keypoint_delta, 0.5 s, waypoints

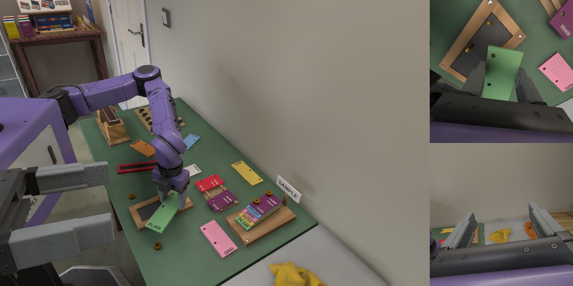R -112 219 198, 94 7 35, 35 -20 -91, 94. L -101 633 570, 0 100 0, 91 0 -41, 53. Base. Camera 708, 2 59 81, 100 -4 0

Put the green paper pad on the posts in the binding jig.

R500500500 L485499541474499475527499526 B500500500
